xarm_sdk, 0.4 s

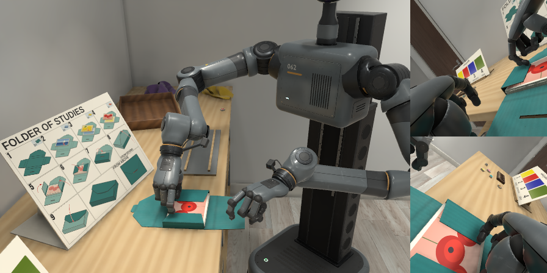R 650 -50 19, 0 0 -100, 81 59 0, 35, tips 17 11 112, 27 81 113, 6 44 75, -12 33 68. L 564 136 24, 51 -6 -86, -86 5 -52, 35, tips 17 -11 113, 27 -81 114, 6 -44 75, -12 -33 67. Base. Camera 1092 640 585, -58 -71 -40, -77 64 -3
right.set_servo_cartesian([650.5, -50.3, 19.4, -179.8, 0.1, 126.1])
right.set_gripper_position(307)
right.move_thumb(17.2, 11.4, 111.9)
right.move_index(27.0, 81.3, 113.2)
right.move_middle(5.6, 43.8, 75.2)
right.move_ring(-12.5, 33.4, 67.6)
left.set_servo_cartesian([564.2, 136.1, 24.4, -149.0, -1.7, -94.1])
left.set_gripper_position(309)
left.move_thumb(17.3, -11.3, 112.7)
left.move_index(27.0, -81.5, 113.8)
left.move_middle(5.6, -44.0, 74.8)
left.move_ring(-12.5, -33.4, 67.3)
base.move(0.0, 0.0, 0.0)

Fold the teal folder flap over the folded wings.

right.set_servo_cartesian([650.4, -51.3, 16.4, -179.7, 0.2, 126.1])
right.set_gripper_position(311)
right.move_thumb(17.2, 11.0, 112.2)
right.move_index(26.9, 81.5, 113.3)
right.move_middle(5.6, 43.7, 74.9)
right.move_ring(-12.8, 33.3, 67.7)
left.set_servo_cartesian([564.9, 134.1, 2.8, -143.9, -0.4, -94.6])
left.move_thumb(17.4, -11.2, 112.8)
left.move_index(27.4, -81.4, 114.1)
left.move_middle(5.6, -44.0, 74.9)
left.move_ring(-12.7, -33.4, 67.5)
